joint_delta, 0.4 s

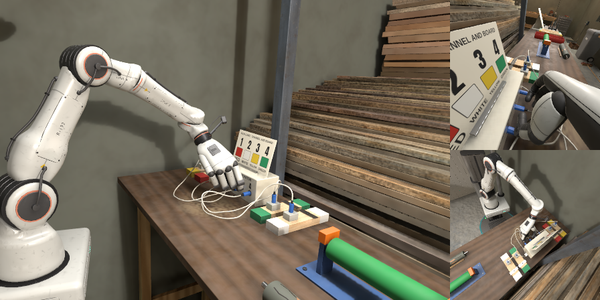R joints -31 22 97 -67 75 124, 669 182 47, 40 10 -91, 13 -99 -6, 18, tips 25 39 155, 24 95 157, 9 62 105, -14 57 94, -30 55 84. Torso joints 398. Base. Camera 266 -809 443, 33 91 -24, 94 -33 5

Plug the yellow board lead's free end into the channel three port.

R500492503500506494496t499503500i500498500m500500500r500500500l500500500 B500500500
